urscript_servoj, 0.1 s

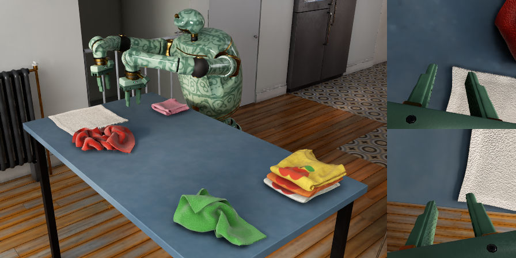R joints 123 14 -90 57 -118 119 75, 671 -100 899, -3 8 -100, 95 32 0, 40. L joints 123 24 -90 59 -119 120 82, 683 179 902, -1 -9 -100, 100 -7 0, 40. Torso joints 120. Base. Camera 1630 1733 1553, -59 -70 -40, -77 64 0
servoj([2.1492, 0.2483, -1.5785, 0.9950, -2.0517, 2.0815, 1.3066]) # right
rq_move(163) # right
servoj([2.1508, 0.4159, -1.5759, 1.0377, -2.0776, 2.0877, 1.4291]) # left
rq_move(162) # left
set_torso([0.120])
set_base([0.000, 0.000, 0.0000])

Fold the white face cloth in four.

servoj([2.1137, 0.2128, -1.5714, 0.8719, -2.0570, 2.0480, 1.3401]) # right
servoj([2.1133, 0.3447, -1.5633, 0.9349, -2.0729, 2.0480, 1.4262]) # left
set_base([0.000, 0.000, -0.0001])
